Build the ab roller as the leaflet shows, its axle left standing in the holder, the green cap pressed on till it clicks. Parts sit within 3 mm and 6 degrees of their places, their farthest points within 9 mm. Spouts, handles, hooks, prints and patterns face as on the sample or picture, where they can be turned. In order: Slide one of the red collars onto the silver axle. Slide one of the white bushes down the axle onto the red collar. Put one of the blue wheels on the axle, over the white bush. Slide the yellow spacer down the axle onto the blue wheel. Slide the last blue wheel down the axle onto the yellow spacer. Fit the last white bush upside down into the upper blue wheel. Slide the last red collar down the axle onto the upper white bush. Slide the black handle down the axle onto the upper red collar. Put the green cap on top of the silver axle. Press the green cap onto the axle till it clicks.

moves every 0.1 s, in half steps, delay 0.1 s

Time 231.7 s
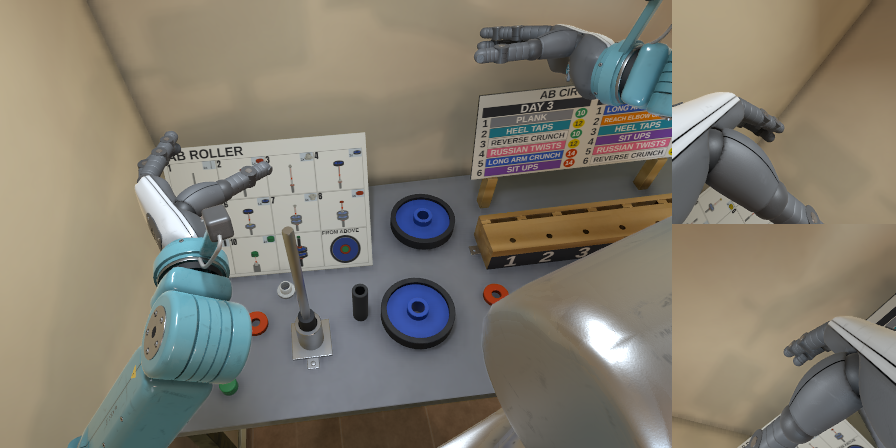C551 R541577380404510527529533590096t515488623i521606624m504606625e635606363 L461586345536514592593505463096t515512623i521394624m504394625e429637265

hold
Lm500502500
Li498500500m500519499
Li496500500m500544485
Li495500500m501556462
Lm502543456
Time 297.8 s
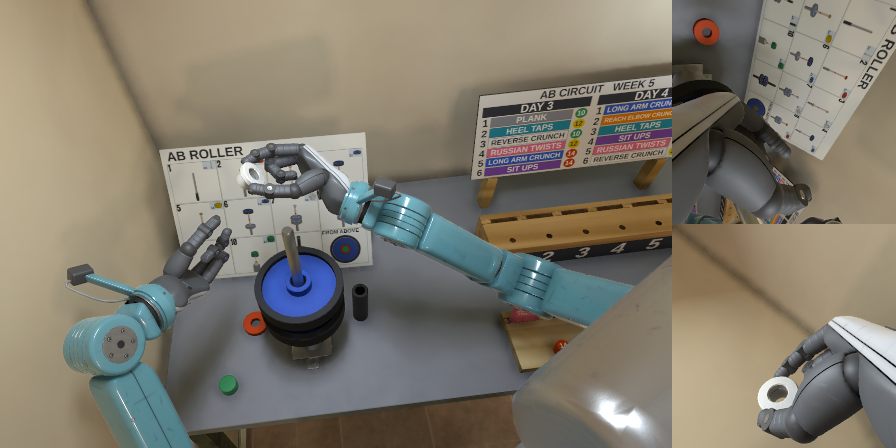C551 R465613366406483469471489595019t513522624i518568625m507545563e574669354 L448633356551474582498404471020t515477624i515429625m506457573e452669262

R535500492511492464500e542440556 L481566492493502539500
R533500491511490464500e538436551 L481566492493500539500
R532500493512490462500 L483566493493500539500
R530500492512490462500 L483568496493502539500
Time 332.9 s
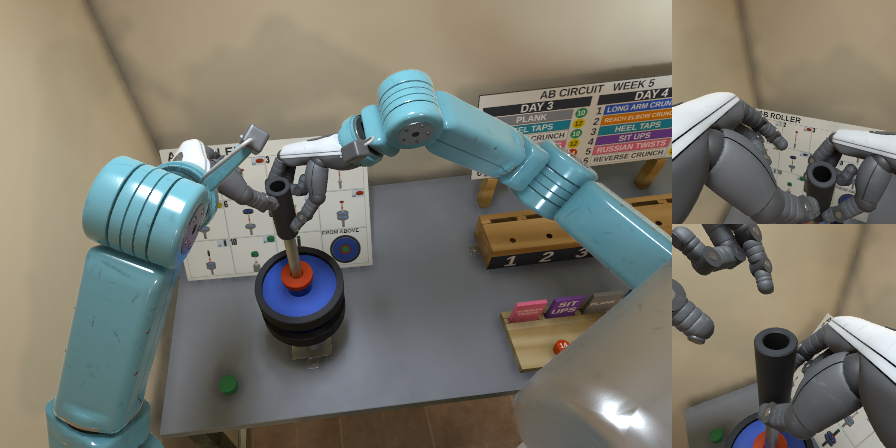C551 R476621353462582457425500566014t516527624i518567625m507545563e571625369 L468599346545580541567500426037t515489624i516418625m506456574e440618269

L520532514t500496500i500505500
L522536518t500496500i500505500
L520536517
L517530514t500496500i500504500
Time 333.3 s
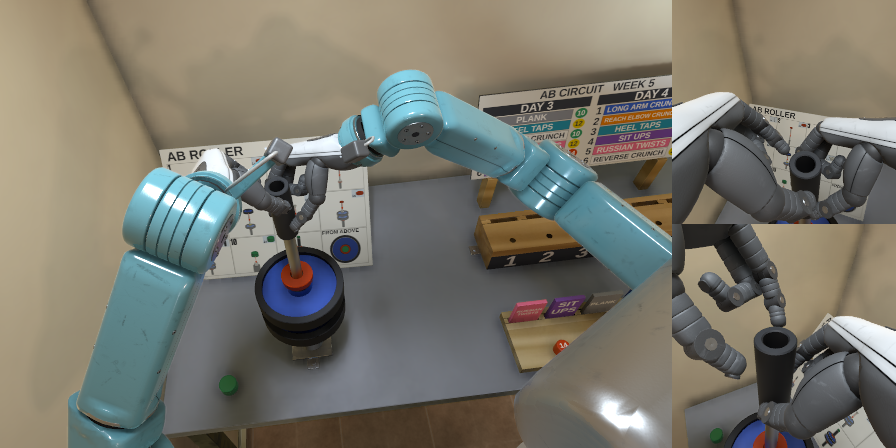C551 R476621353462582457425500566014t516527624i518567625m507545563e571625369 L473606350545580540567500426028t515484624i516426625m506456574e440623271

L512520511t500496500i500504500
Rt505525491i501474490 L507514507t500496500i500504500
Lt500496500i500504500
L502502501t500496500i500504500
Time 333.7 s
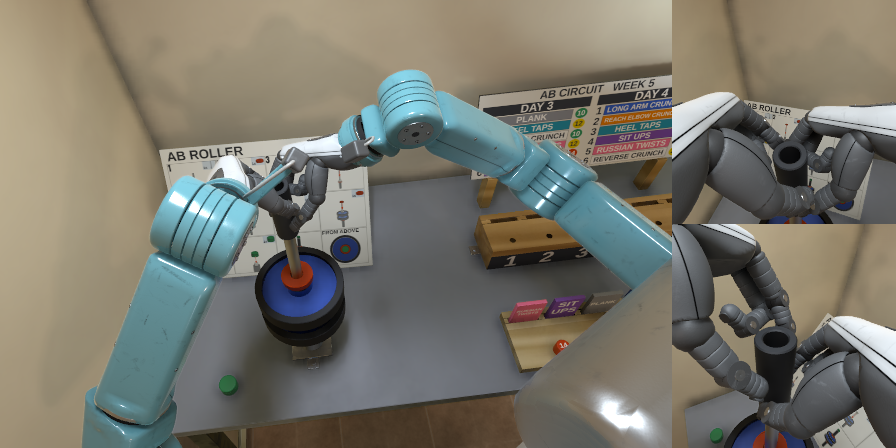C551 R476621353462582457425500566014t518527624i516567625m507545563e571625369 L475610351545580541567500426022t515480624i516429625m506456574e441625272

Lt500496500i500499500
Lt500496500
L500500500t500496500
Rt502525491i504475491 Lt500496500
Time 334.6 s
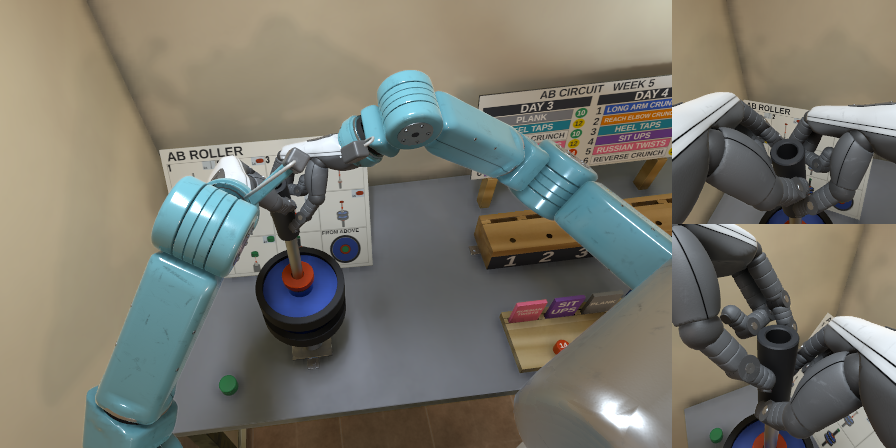C551 R476621353462582457425500567014t518527624i516567625m507545563e571625369 L475610351545580540567500426013t515470624i516429625m506456574e441625272

Lt502482494i502520495m500500497
Lt502474490i503527491
Lm500500497
Li503526491m500500497
Lm500500497
Rt499525491 Lm500500497
Lt503475490m500500497
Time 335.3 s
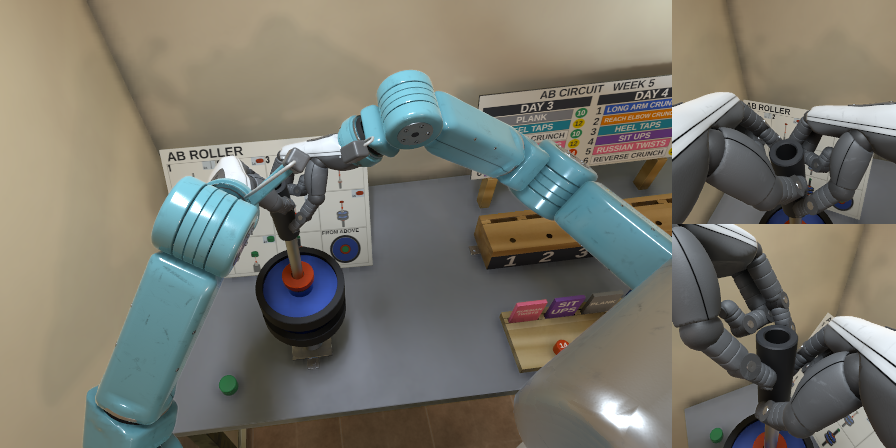C551 R476621353462582457425500566014t518527624i516567625m507545563e571625369 L475610351545580541567500426011t515469624i514430625m506456569e441625272

hold
R500504500t500529489i504470488 L500502500t503471488i505530490m500500497
R502512501t501532487i505467486 L498510499t504468486i506533488m500500497
R502524501t501533487i505467485e509510504 L498522499t504467485i506534487
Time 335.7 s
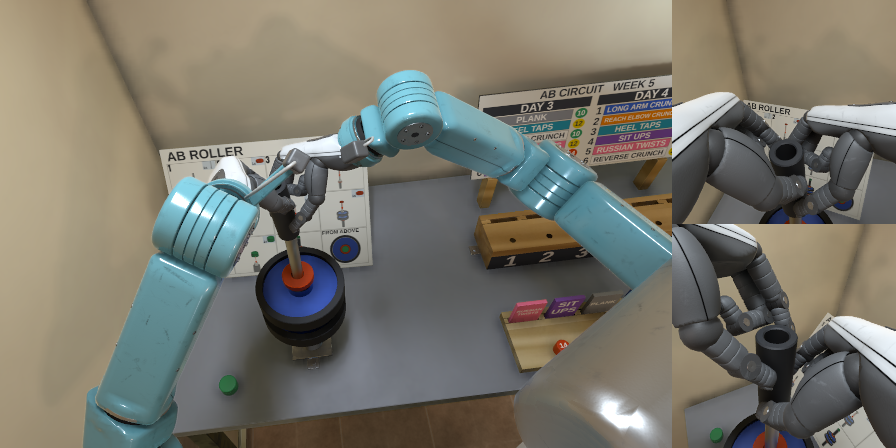C551 R476621353462582457425500567013t518527624i518567625m507545563e571625369 L475610351545580541567500426011t516469624i514430625m506456565e440625271

R500532500i503466485 L497530500i506533487m500499498
R499538502501500498500 L499536502
R499546502 L498542503
R500554503 L499550502
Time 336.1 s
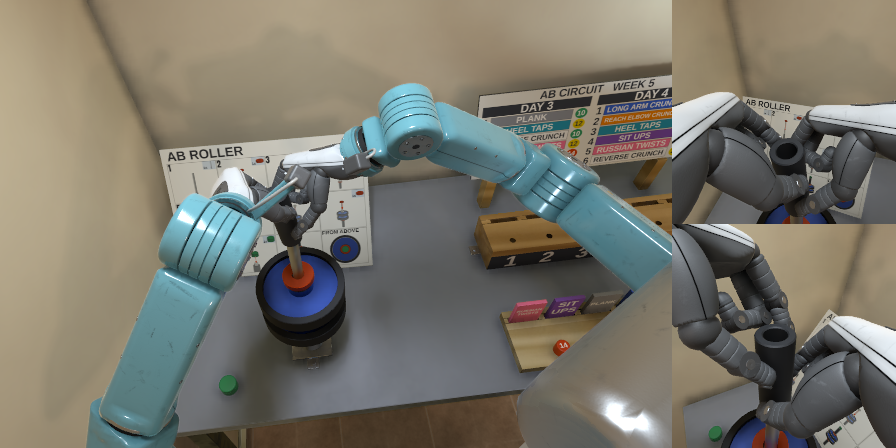C551 R476627353461582457425499566013t517528624i515567625m507545563e573629369 L475616351545579541567501426011t517469624i516430625m506455563e440629269

R500566503 L497562500
R500576503 L496572502
R500576503t499532487 L496574502
R500572503 L497568500
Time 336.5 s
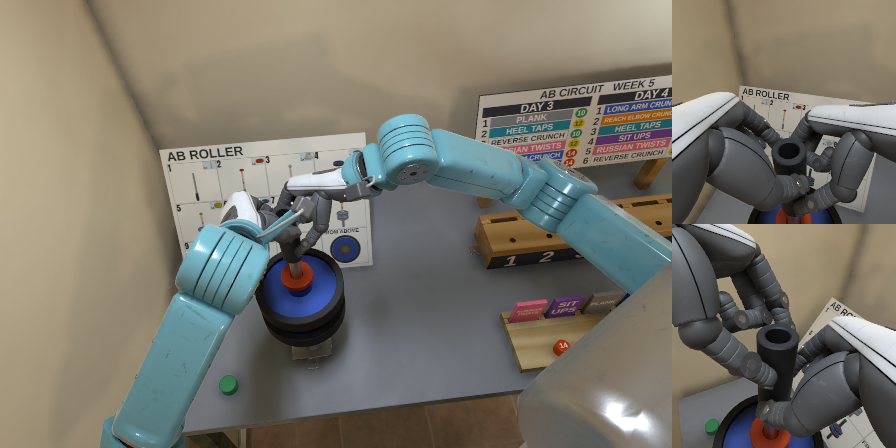C551 R476639353461582457425499566013t518528624i515567625m507545563e576637370 L475628351545579541567501426012t517469624i516430625m506455563e439638266

R500562503 L496560499
R500554503 L496550499
R500548503 L496546499
R502544504 L496542499
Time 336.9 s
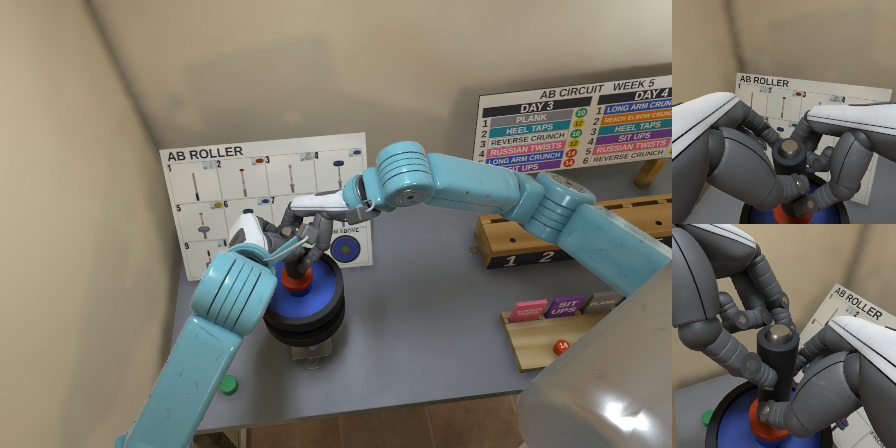C551 R476648353461582457425499566013t518528624i515567625m507545563e577642369 L475636351545579541567501426012t517469624i516430625m506455563e439642263

R503532502 L496530499
R502522501 L496520499
R499510502t497532487i506466485 L495510504496500499500t499467485
R497500500e498488503 L497500505
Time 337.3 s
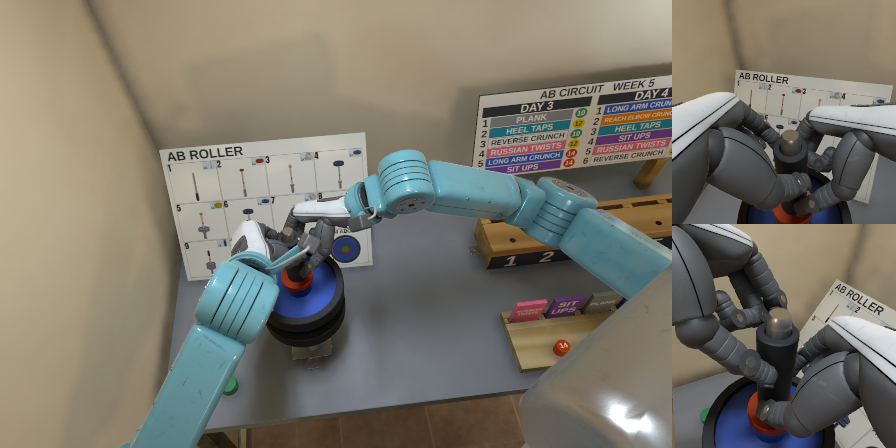C551 R476650353461582458425499567013t518528624i515567625m507545563e578644369 L475638351545579542567501425011t519469624i516430625m506455563e439644261

R497500500 L498500503
hold
hold
R501500498t498524491i503473490 L500500500t499475490i504526491
R500498500t499509498i501490498 L499498502t499491497i501509498
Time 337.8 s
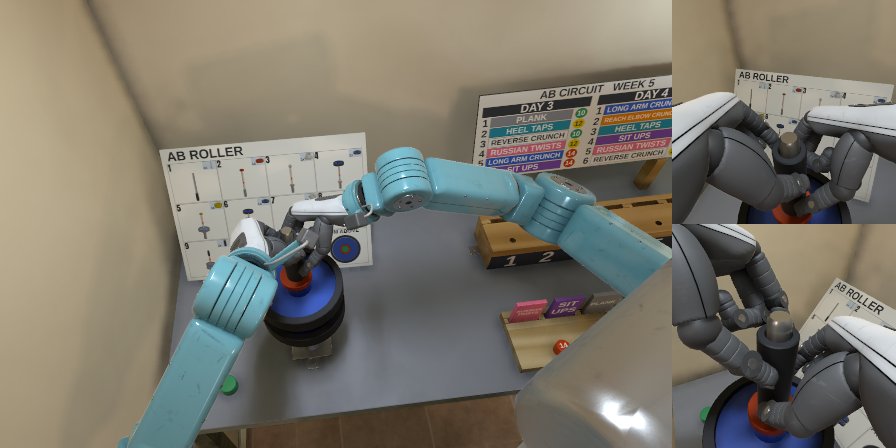C551 R476649353462582457426500567013t517528624i516567625m507545563e578642369 L475638351545580541567500426011t518469624i515430625m506455563e439644262

Rt500499500i501500500 Lt500501500i500499500
Rt501499500i502501500
Rt500498500i501501500 Lt500501500i500498500
R503500502t500498500i500502500 L497500498t500501500i500498500
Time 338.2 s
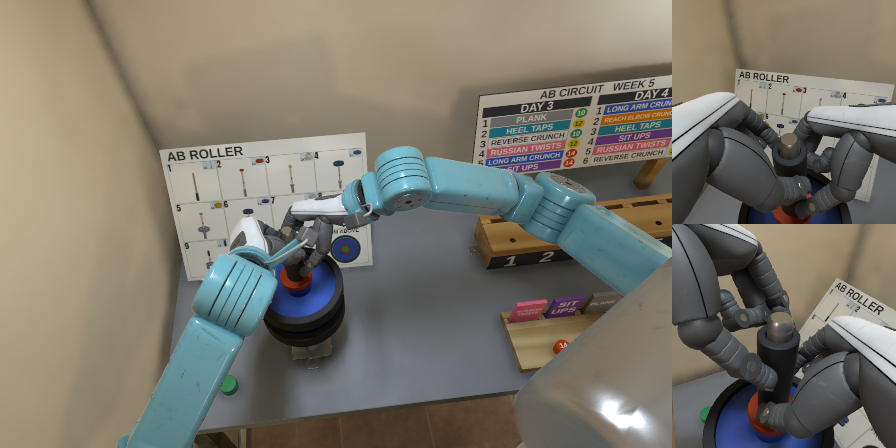C551 R476649353462582457426500567016t517526624i516569626m507545563e578642369 L475638351545580541567500426015t518472624i515429625m506455563e439643263

R515494510t499493500i500505500m500499502 L486500485500494500500t499506500i500494500m500501502
R530490521i500507500m500499506 L475506470497486500500t498516499i500489500m500501505e486494468
R556498524500502500500t499495500i500505500m500498507 L460530453497476500500t498519499i500487500m500502507
R581512524500504500500t499498500i499500500m500499507 L449556440496470502500t498513500i500492500m500501507
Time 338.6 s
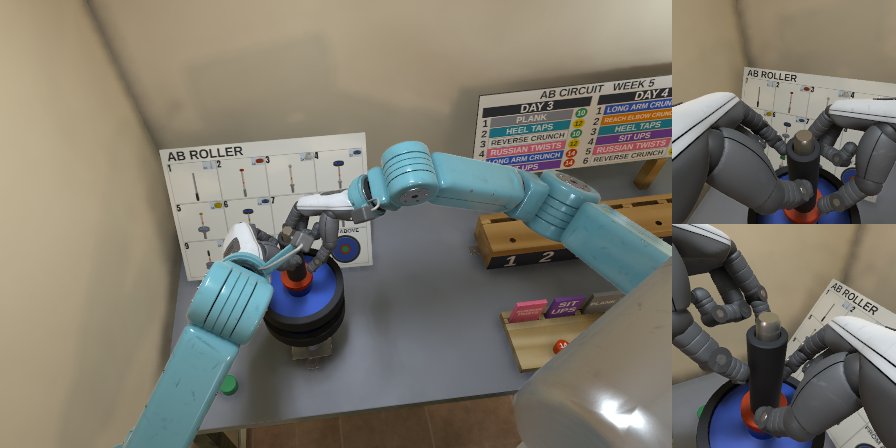C551 R479648355462582458425500567023t517521624i516574626m507544565e581642371 L472638348543580542570500429023t517478624i515423625m506456565e438643259

R592530515500504500500m500500506 L446574438496470502500t499505500i500498500m500500506
R593544504 L447582443496474502500m500499504
R587558490 L451588449497476500500i500502500
R578568479 L451590451497476500500m500500502
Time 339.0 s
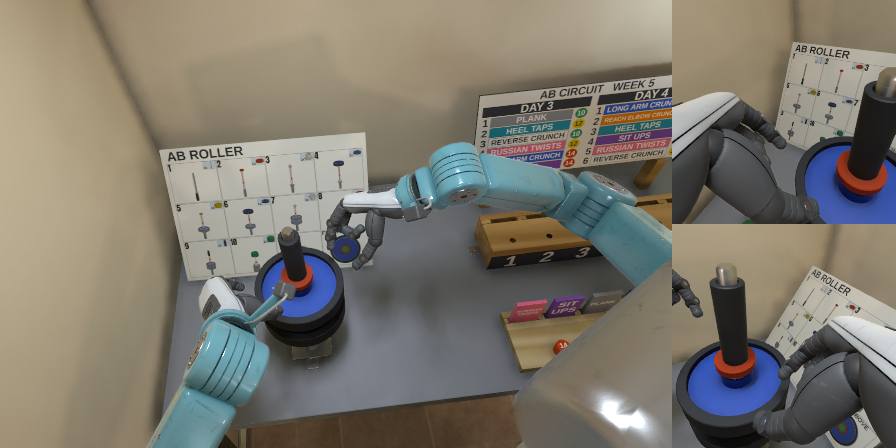C551 R500655358460582459427499569025t516519624i515574626m507543573e604650373 L458655335531582549585499447039t515490624i515416625m506456573e435650237

R565576472498496499500 L450592456496476502500
R549580471e568530479 L451592459496476502500
R533572477500496500500m500500501 L451596461497474500500
R520554482 L452596464497472500500e513512458
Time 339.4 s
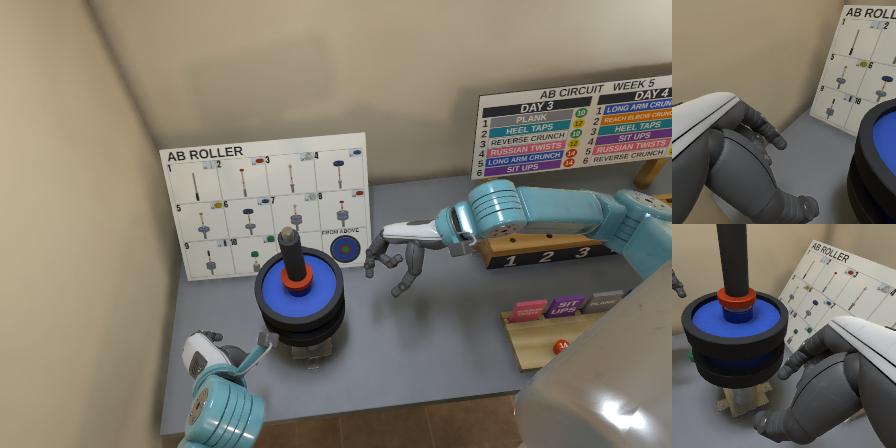C551 R512671353461582458426500567025t516519624i515574626m507544574e619657369 L448675325521583552593499463038t515490624i515417625m506457574e438652222

R508530489 L455600471496470502500e513522478
R502512497 L457598477496468502500e517534493
L468584487496470502500e519542508
L481564496496474502500e516540519
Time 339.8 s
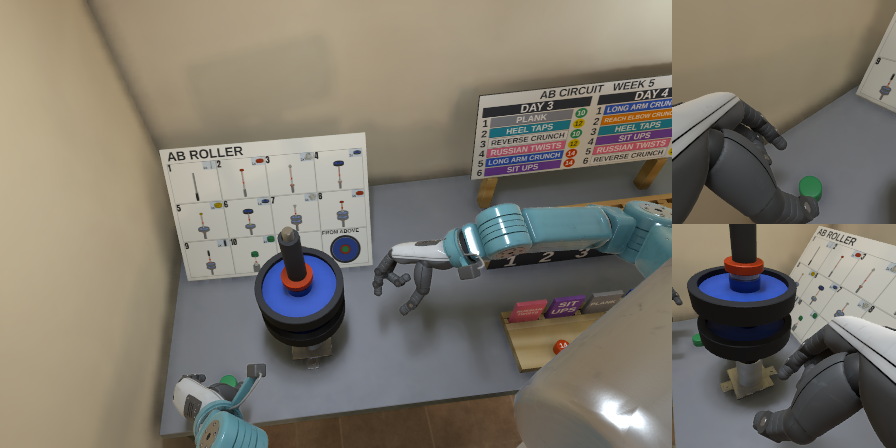C551 R514677351461582458425499567025t516519624i515574626m507543574e621659368 L438695320509584553599499485038t515490624i515417625m506457574e441659219

L492536501499484502500
hold
hold
L500500500
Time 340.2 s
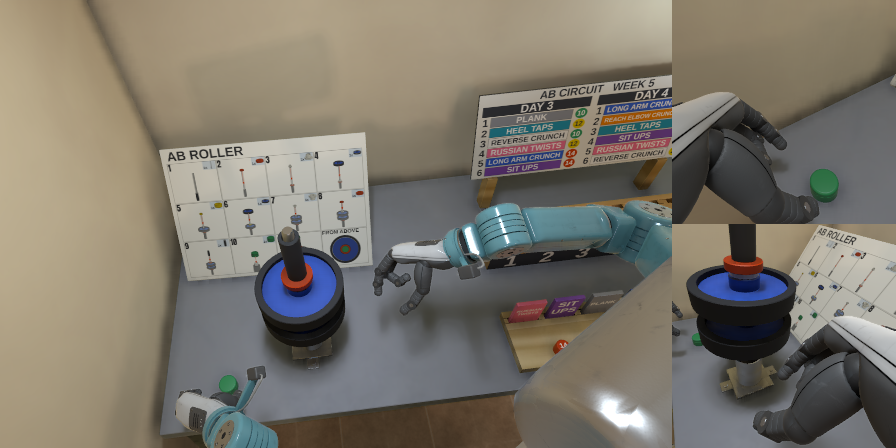C551 R514677351461582458425499567025t516519624i515574626m507543574e621659368 L436702320503585553600500494038t515490624i515417625m506457574e442662221

L500502503t500497500i500503500
L500514510t500495500i500506500
L500526517
L501538523t500496500i500505500
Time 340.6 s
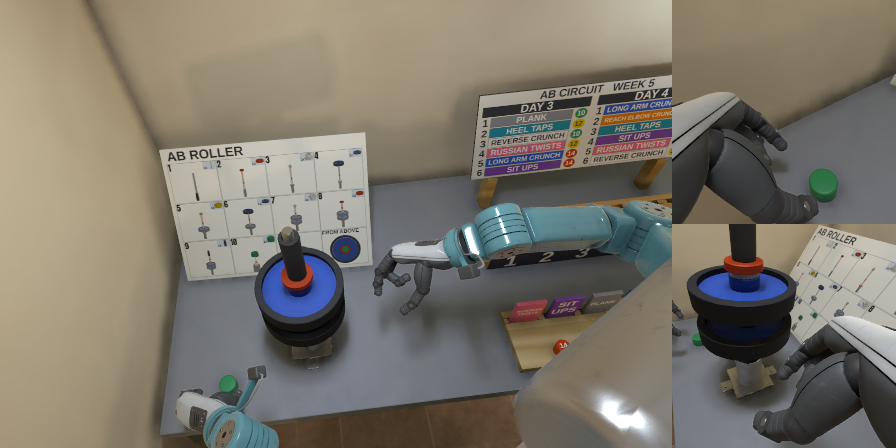C551 R514677351461582458425499567025t516519624i515574626m507543574e621659368 L436704321503585553600500494033t515487624i515420625m506457574e443664223

L503544527t500496500i500505500
L502542526i500505500
L501536523t500497500i500505500
L501526516t500497500i500505500
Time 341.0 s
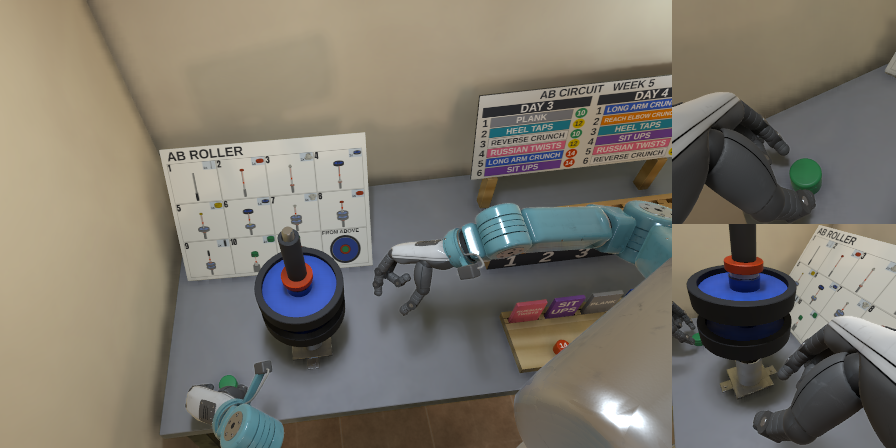C551 R514677351461582458425499567025t516519624i515574626m507543574e621659368 L436713326503585553600500494026t515483624i515426625m506457574e447670228

L500516510t500496500i500504500
L499508504t500496500i500505500
Lt500496500i500504500
Lt500496500i500505500
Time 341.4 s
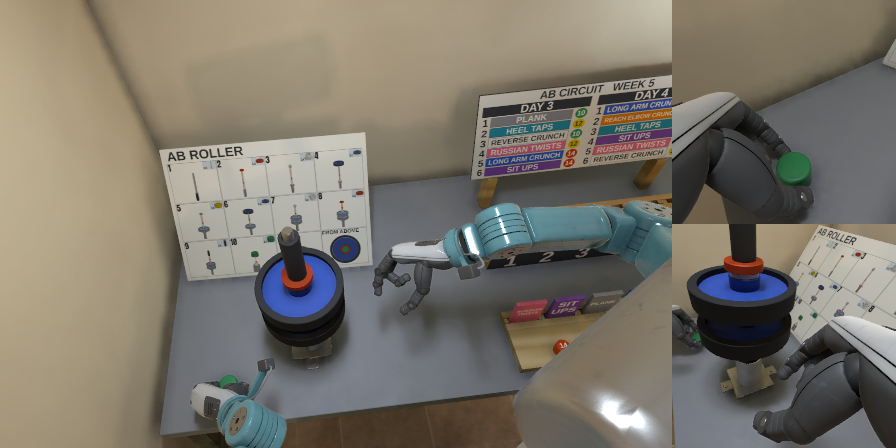C551 R514677351461582458425499567025t516519624i515574626m507543574e621659368 L436716328503585553600500494020t515479624i515431625m506457574e447671229

Lt500501500i500501500
L500500500t501491498i502510497m500500498
Lt501480495i503520494m500500497
Lt502473492i504525491m500500497
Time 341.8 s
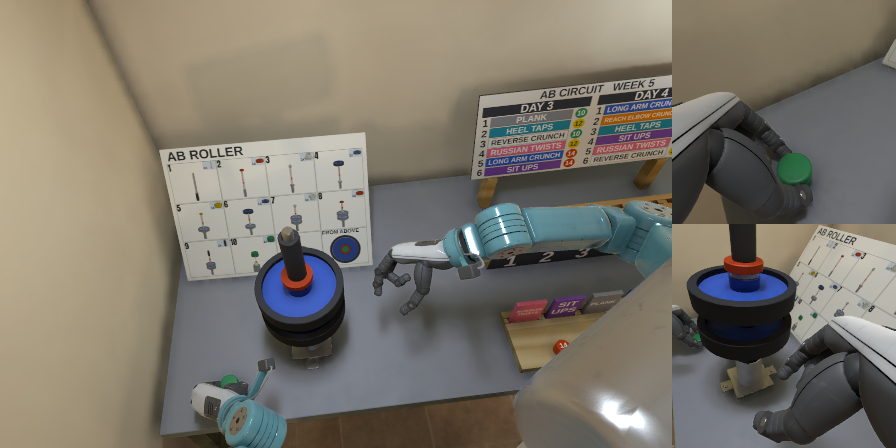C551 R514677351461582458425499567025t516519624i515574626m507543574e621659368 L436716328503585553600500494017t515477624i516434625m506457573e447671229

Lm500500497
Lt503473492i504525491m500500497
Lt502480495i502518494m500500497
L500494500t502489498i501511497m500500497
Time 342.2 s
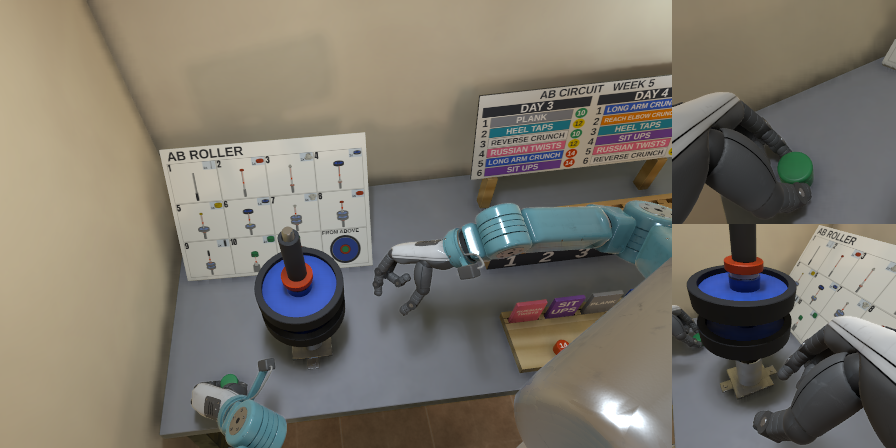C551 R514677351461582458425499567025t516519624i515574626m507543574e621659368 L436716328503585553600500494016t515476624i516434625m507456570e447671229

L500464503500506500500m500500497
L501430508500514500500t501488498m500500497e474464499
L507406517500522500500m500500497e468452504
L512396525498526499500
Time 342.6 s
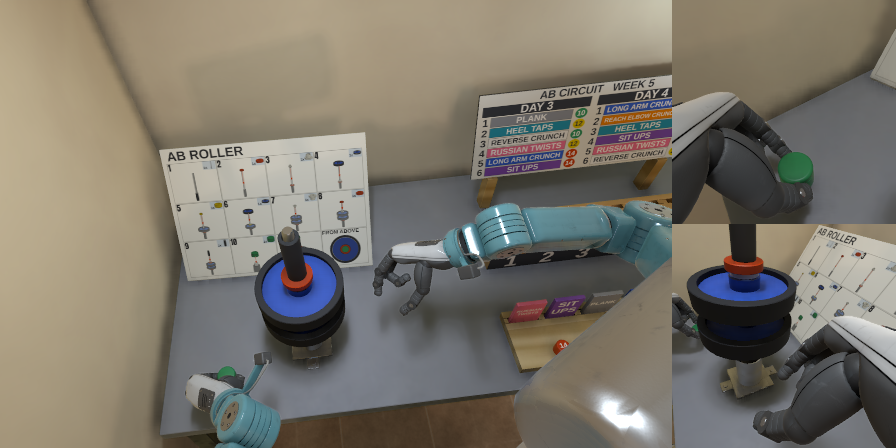C551 R514677351461582458425499567025t516519624i515574626m507543574e621659368 L437703330508585553599500485017t516477624i515434625m507456566e443665229

L515390530500526500500m500499498
L518392530500526500500
L521394529500526500500
L523392530500526500500e480458535
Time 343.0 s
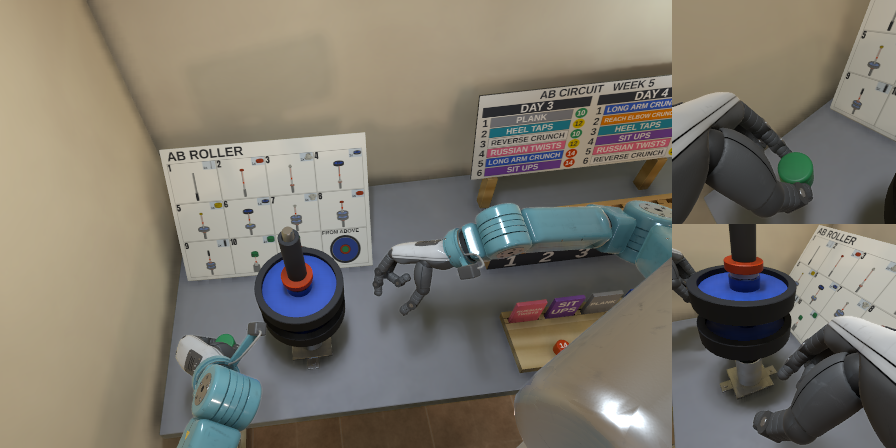C551 R514677351461582458425499567025t516519624i515574626m507543574e621659368 L441680336518585550594500467017t515477624i515434625m507455564e439657235

L528392529500526500500
L529394528501526498500
L533396526501528498500
L533394523500530500500
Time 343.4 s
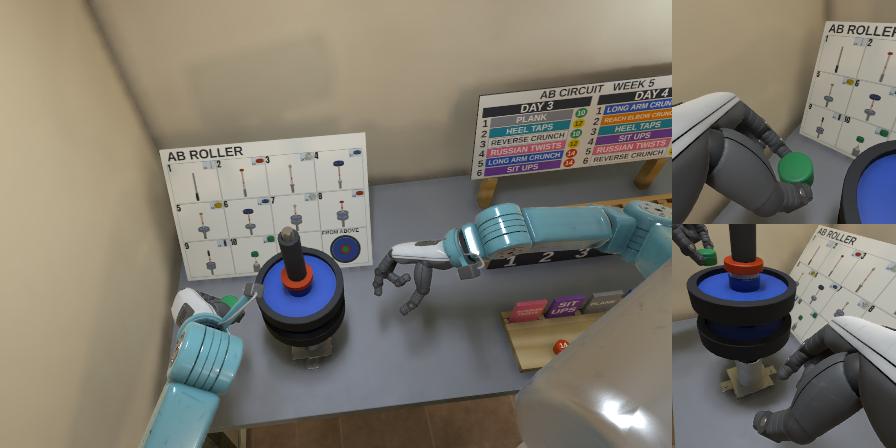C551 R514677351461582458425499567025t516519624i515574626m507543574e621659368 L447660341526585547587500451017t515477624i515434625m507455564e436650241

L536394518500530500500
L540396516500530500500
L544396511500532500500e498446548
L546400508500532500500e502444546
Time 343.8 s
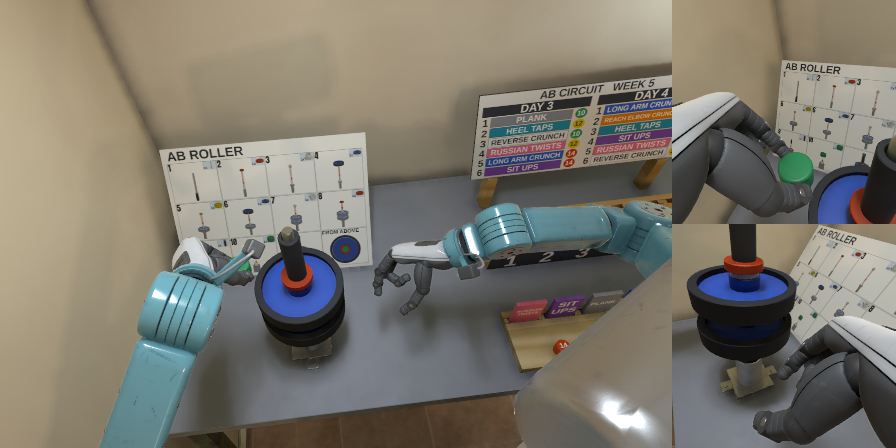C551 R514677351461582458425499567025t516519624i515574626m507543574e621659368 L456637345536585539574500433017t515477624i515434625m507455564e435641252

L542416503501526498500
L534436500501520498500
L518466498500512500500
hold
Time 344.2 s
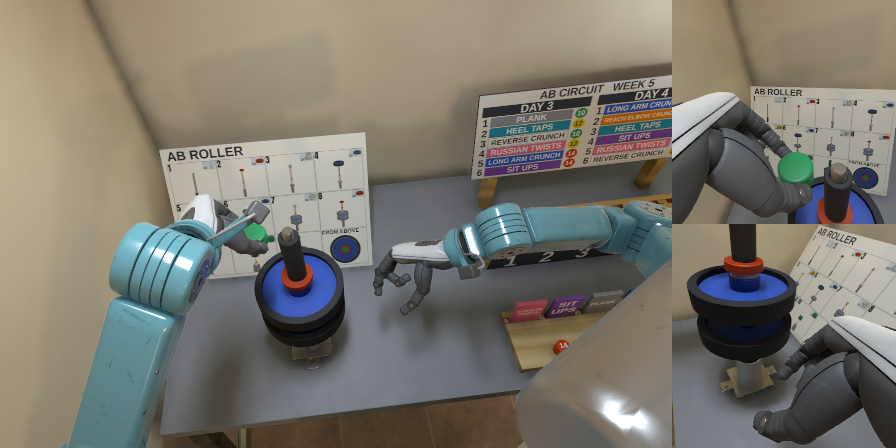C551 R514677351461582458425499567025t516519624i515574626m507543574e621659368 L464620345542585532560500420017t515477624i515434625m507455564e436630261

hold
hold
L500500500
L503500502
L514502512
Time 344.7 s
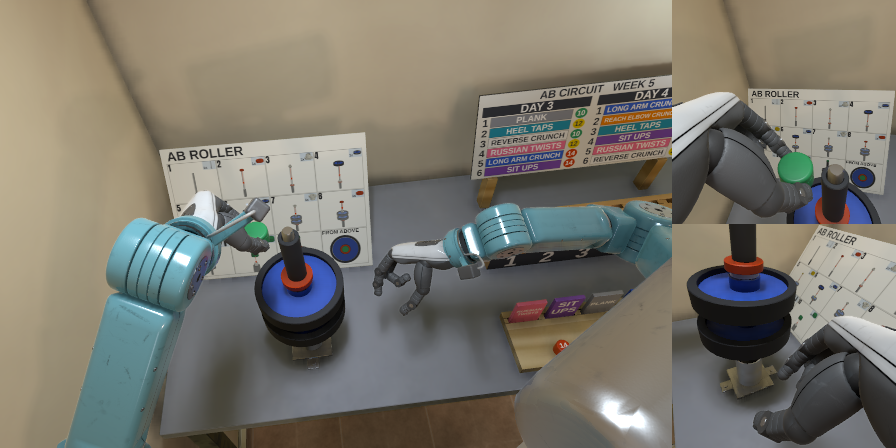C551 R514677351461582458425499567025t516519624i515574626m507543574e621659368 L464620345543585532560500420017t515477624i515434625m507455564e436630261

L526504523
L534506528
L535508527
L528508519
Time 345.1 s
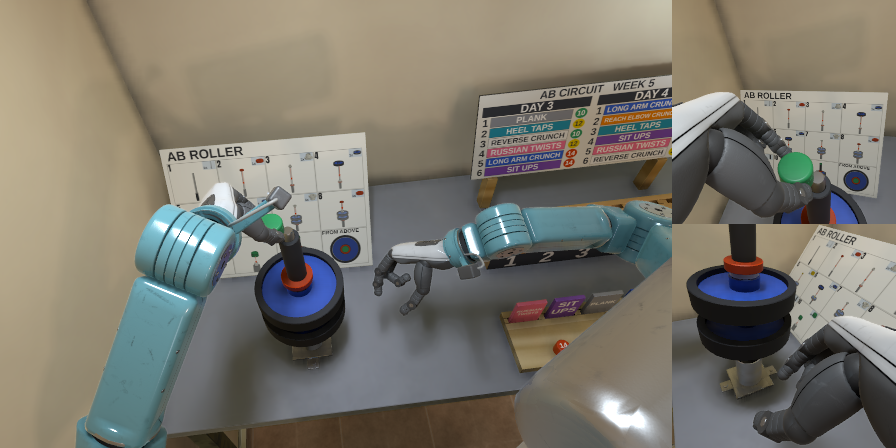C551 R514677351461582458425499567025t516519624i515574626m507543574e621659368 L470621350543585532560500420017t515477624i515434625m507455564e438630266

L520508514
L509512508
L502518504
L500520500
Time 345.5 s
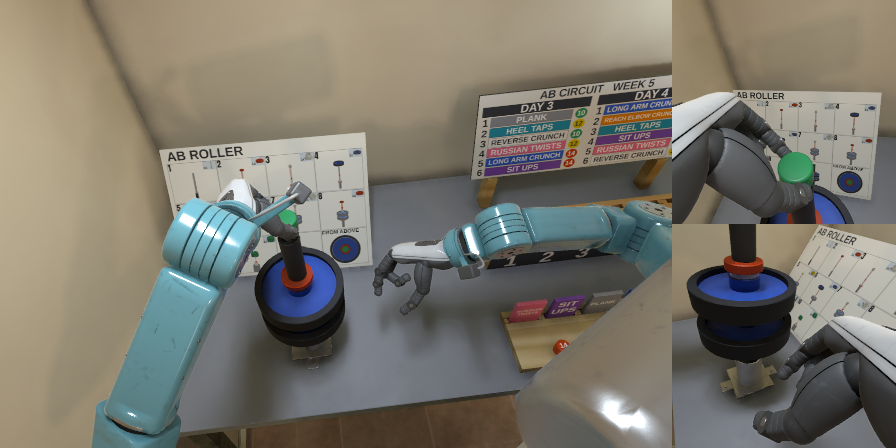C551 R514677351461582458425499567025t516519624i515574626m507543574e621659368 L473624352543585532560500420017t515477624i515434625m507455564e440631269

L498520499
L498522499
L498524499t501487497i501510498m500499499
L498524499
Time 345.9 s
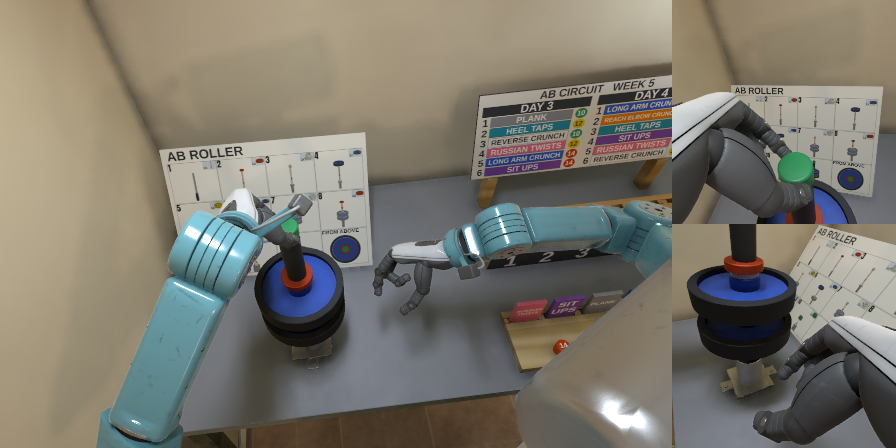C551 R514677351461582458425499567025t516519624i515574626m507543574e621659368 L473628352543585532560500420017t516477624i515434625m507455564e439634268

L498530499t501486497i501512497
L500524500t500484496i502515496
L500514500t500483496i503517495
Lt501484495i503515495
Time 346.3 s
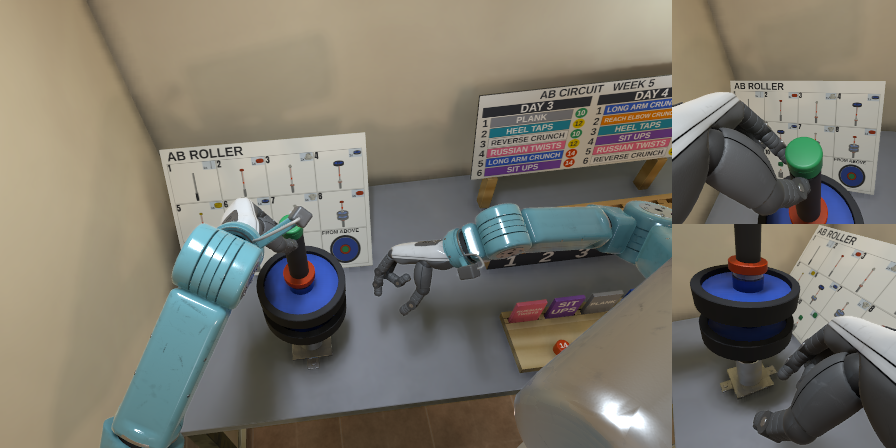C551 R514677351461582458425500567025t516519624i515574626m507543574e621659368 L473631352543584533560500420010t517471623i516438624m507455563e439637266

Lt501481494i503518493
L500500500500500500500t501479493i503520492
Lt501480493
L505500503t502488496i503514495
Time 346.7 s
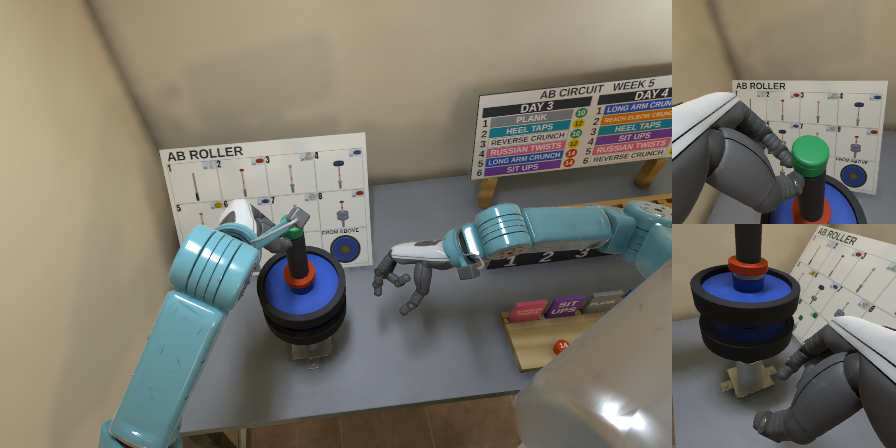C551 R514677351462582458425500567025t516519624i515574626m507543574e621659368 L472631351542585533561501420000t514461620i517446622m507455563e439637265

Lt502497500i501507498m500501501
Lm500501502
Lt503498500i501507498
Lt503497499i501508497
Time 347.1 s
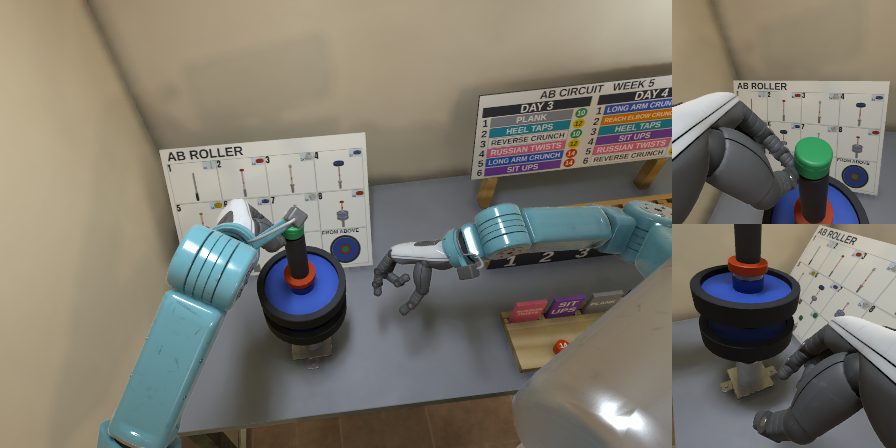C551 R514677351462582458425499567025t516519624i515574626m507543574e621659368 L471631352542585533561501421000t513459620i517448622m507456564e439637265

Lt504496498
L510502502t503496499m500500501
L512504504t503504502i500499500m500500502
L514506505t503516504i499485503m500503505
L514506505498502499500t502523504i498478503m500500506
Lt503523504i498477503m500500504
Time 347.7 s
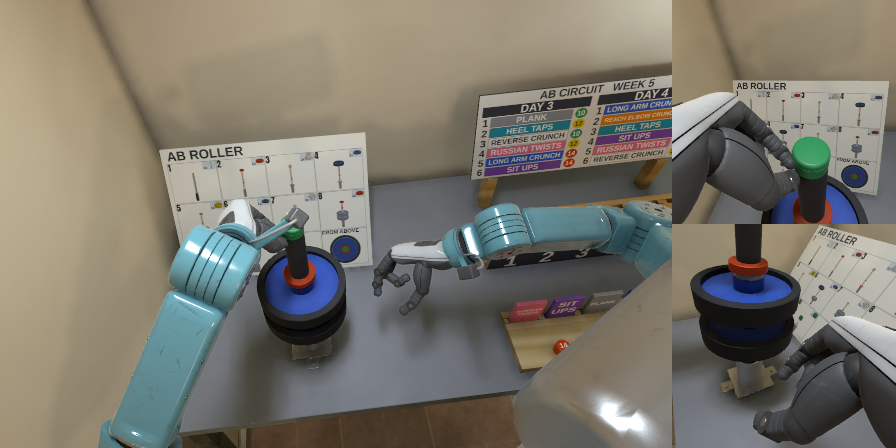C551 R514677351461582458425499567025t516519624i515574626m507543574e621659368 L473632352543585532560500420008t513470623i516436625m507457569e439637266

Lt503518501m500500503
Lt501506501i500495500m499500504
Lt501500500i500500499
Lt499497500
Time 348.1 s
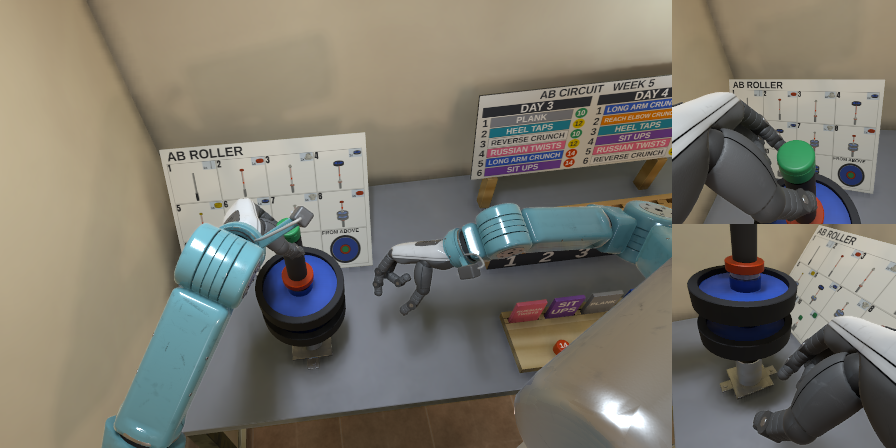C551 R514677351461582458425499567025t516519624i515574626m507543574e621659368 L473632352543585532560500420029t516485625i515424625m506457574e439637266

Li500501500
hold
L500498500t500499500
L503498500
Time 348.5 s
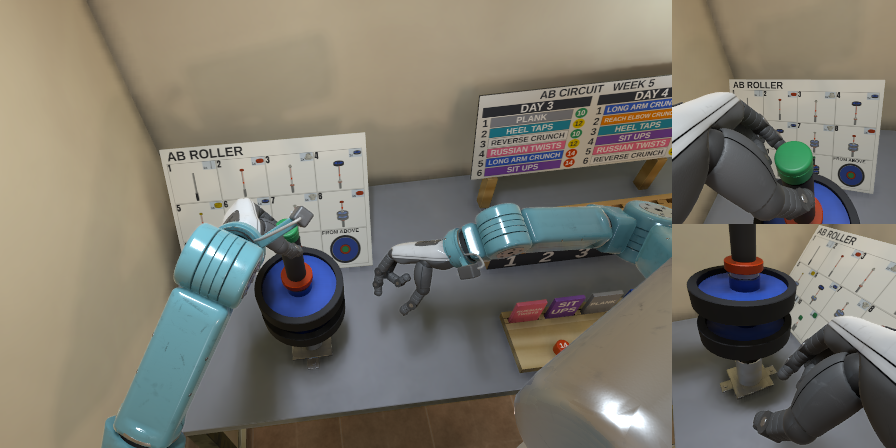C551 R514677351461582458425499567025t516519624i515574626m507543574e621659368 L473632352543585532560500420027t515482624i515424625m506457574e439637266

L504496501
L503492502
L502480501
L503466500
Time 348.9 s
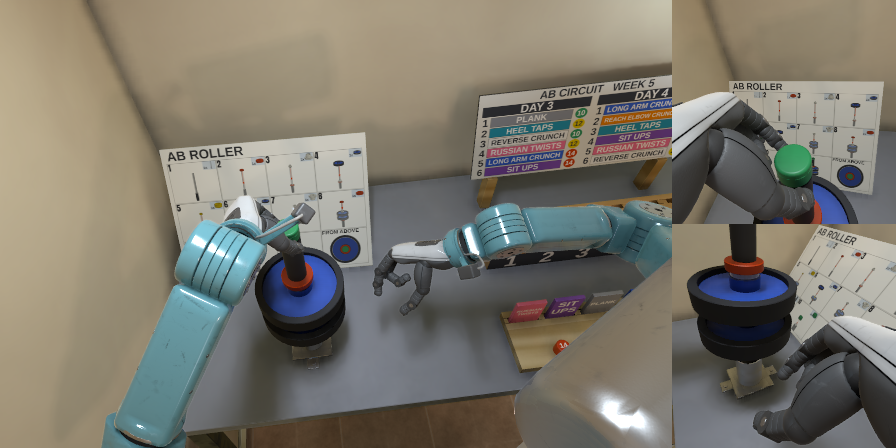C551 R514677351461582458425499567025t516519624i515574626m507543574e621659368 L474631352543585532560500420026t515482624i515424625m506457574e439636267

L503458500
L502462501
hold
L500494500
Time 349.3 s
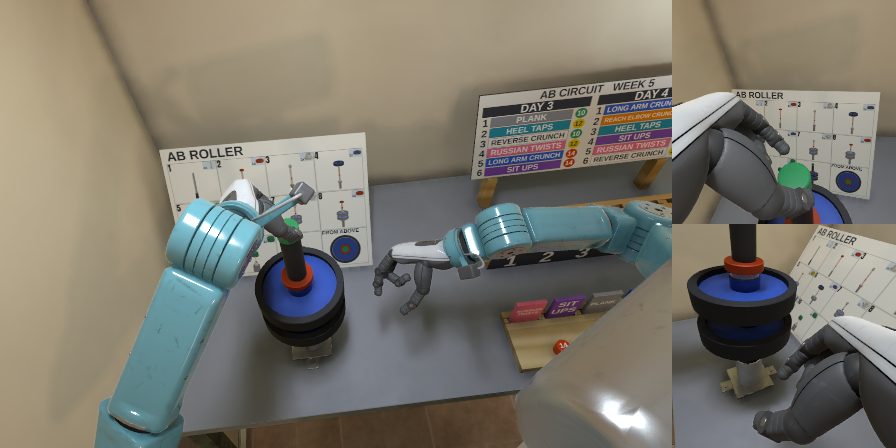C551 R514677351461582458425499567025t516519624i515574626m507543574e621659368 L474623352543585532560500420026t515482624i515424625m506457574e440631270

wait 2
Lt500496500i500504500
Lt500491500i500510500
Lt500488500i500512500
Lt500489500i500512500
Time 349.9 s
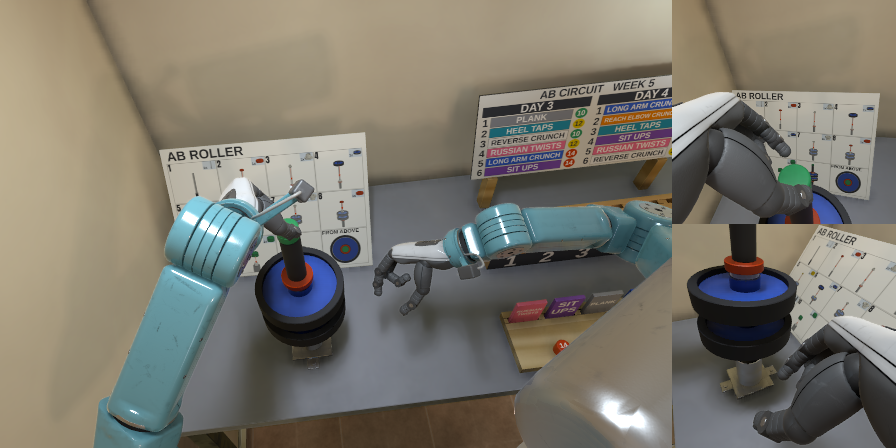C551 R514677351461582458425499567025t516519624i515574626m507543574e621659368 L474623352543585532560500420019t515477625i515430626m506457574e440631270

Lt500496499i500505499
Lt500501500i500502500
Lt500498500i500502500
Lt501491498i502510498m500500499
